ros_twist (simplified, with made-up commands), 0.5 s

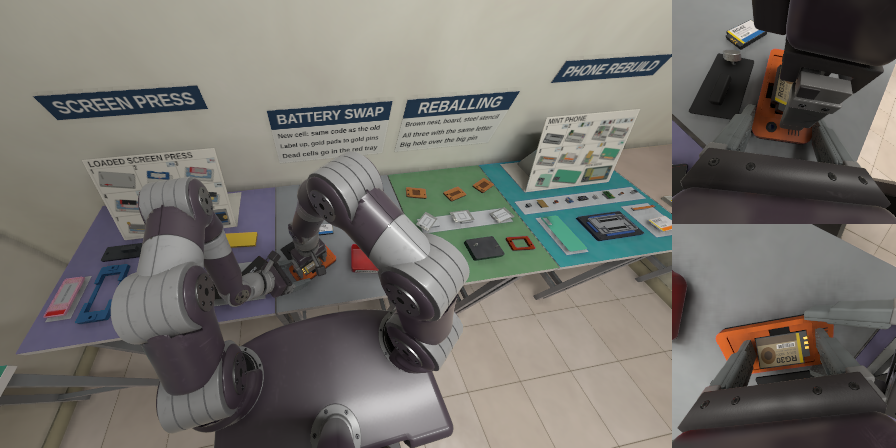R 353 -4 31, 1 0 -100, -46 89 0, 84. L 339 43 22, 35 -68 -64, -89 -45 0, 77. Base. Camera 13 -15 730, 57 -12 -81, -21 -98 0

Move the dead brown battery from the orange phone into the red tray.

right_twist: {linear: {x: -0.001, y: 0.001, z: 0.001}, angular: {x: 0.00, y: -0.01, z: 0.00}}
right_gripper: {position: 0.061}
left_twist: {linear: {x: 0.000, y: 0.000, z: 0.000}, angular: {x: 0.00, y: 0.00, z: 0.00}}
left_gripper: {position: 0.067}
cmd_vel: {linear: {x: 0.000, y: 0.000}, angular: {z: 0.000}}
